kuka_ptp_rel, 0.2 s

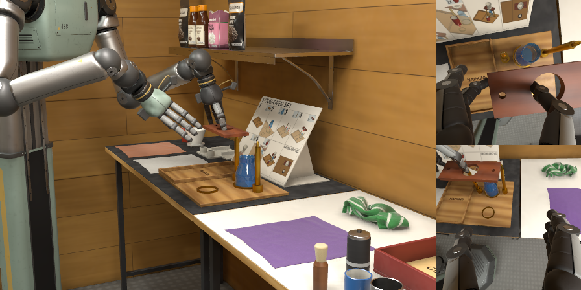R joints 21 37 -24 112 -65 -30 150, 550 -99 1055, 44 55 -71, 79 -62 1, 126, tips 0 -75 145, 23 74 147, 0 74 147, -23 74 147. L joints 13 4 -8 106 -20 -106 147, 559 212 1012, 26 16 -95, 52 -86 0, 66, tips 0 45 145, 23 -78 145, 0 -39 146, -23 -77 145. Torso joints 913. Base. Camera 1241 -1574 1333, -36 91 -20, 93 36 -1

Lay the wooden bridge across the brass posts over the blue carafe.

R: PTP_REL {A1 0.06, A2 -0.05, A3 -0.04, A4 -0.09, A5 -0.01, A6 -0.01, A7 -0.03}
L: PTP_REL {A1 1.48, A2 0.20, A3 0.97, A4 -2.54, A5 0.10, A6 1.25, A7 -1.07}
L: GRIP(51.2)
